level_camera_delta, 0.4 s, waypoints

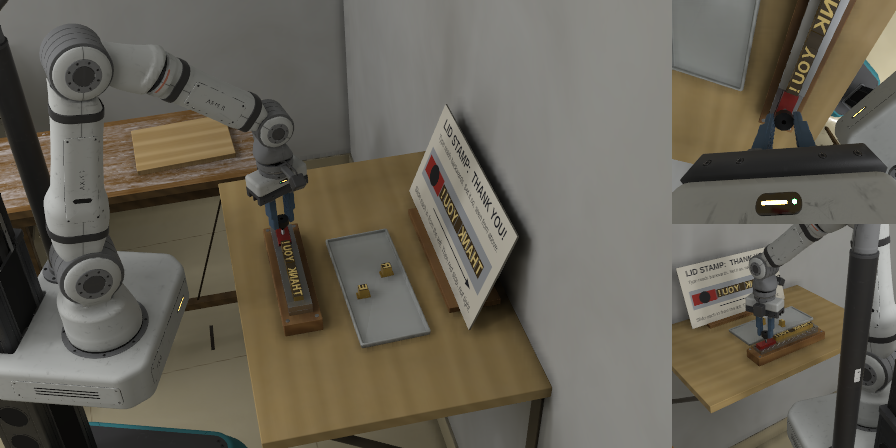R -164 1151 1393, 0 100 0, -80 0 -60, 26. Camera 1242, -3 64 77, 100 5 0

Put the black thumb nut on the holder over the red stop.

R500503499500480500474
